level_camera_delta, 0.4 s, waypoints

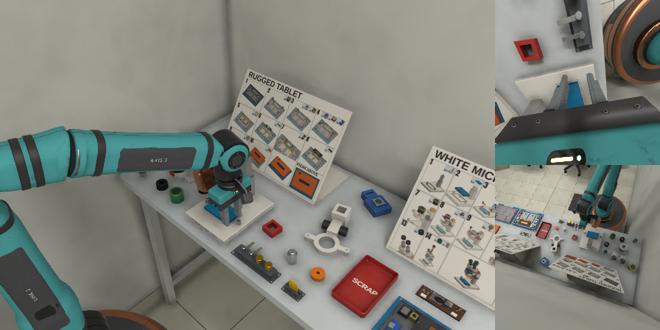R -69 851 850, -1 100 1, -70 0 -71, 35. Base. Camera 934, -2 62 78, 100 3 0

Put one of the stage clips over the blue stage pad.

R531516438499498499489 B500500500
